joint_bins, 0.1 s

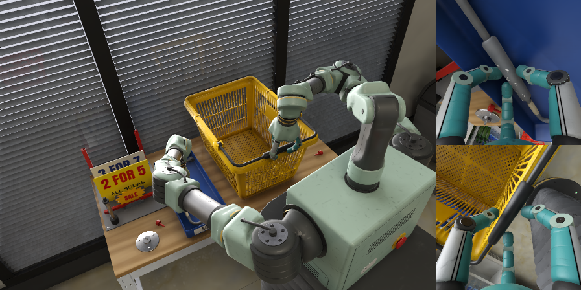R joints 91 29 -74 133 -139 135 62, 384 -109 264, 19 -4 -98, -96 18 -20, 42, tips 0 -25 151, 28 14 146, -26 15 146. L joints 81 15 -108 52 -122 89 -84, 632 193 22, 4 20 -98, -15 -97 -21, 23, tips 0 22 145, 15 -11 143, -14 -11 143. Torso joints 315. Base. Camera -226 481 1054, 64 -38 -67, -57 -82 -8

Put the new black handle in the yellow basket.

128 128 128 128 128 128 128 105 128 130 128 127 127 128 129 127 128 128 128 128 128 128 128 128 75 128 129 129 129 127 128 127 127 128 128 128 128 128
